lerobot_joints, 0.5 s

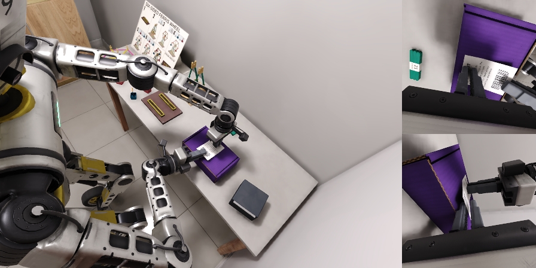R joints 48 30 -100 107 -37 -79 12, 476 -62 80, 98 9 -20, 19 4 98, 8. L joints 81 -14 -105 29 97 -76 -29, 553 -41 76, 1 0 -100, -95 -31 -1, 7. Torso joints 339. Base. Camera 248 -371 783, 31 46 -83, 91 -40 11
{"right_j1.pos": 47.9, "right_j2.pos": 29.9, "right_j3.pos": -100.2, "right_j4.pos": 107.1, "right_j5.pos": -36.8, "right_j6.pos": -79.5, "right_j7.pos": 12.5, "right_grip.pos": 8, "left_j1.pos": 81.4, "left_j2.pos": -13.6, "left_j3.pos": -104.6, "left_j4.pos": 28.6, "left_j5.pos": 96.7, "left_j6.pos": -76.4, "left_j7.pos": -29.2, "left_grip.pos": 6, "t1.pos": 338.8, "forward.pos": 0.0, "left.pos": 0.0, "turn_left.pos": 0.0}

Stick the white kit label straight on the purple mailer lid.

{"right_j1.pos": 48.8, "right_j2.pos": 39.8, "right_j3.pos": -102.8, "right_j4.pos": 118.4, "right_j5.pos": -38.6, "right_j6.pos": -81.3, "right_j7.pos": 13.2, "right_grip.pos": 26, "left_j1.pos": 81.8, "left_j2.pos": -13.1, "left_j3.pos": -104.4, "left_j4.pos": 29.7, "left_j5.pos": 96.9, "left_j6.pos": -76.8, "left_j7.pos": -28.7, "left_grip.pos": 7, "t1.pos": 338.8, "forward.pos": 0.0, "left.pos": 0.0, "turn_left.pos": 0.0}
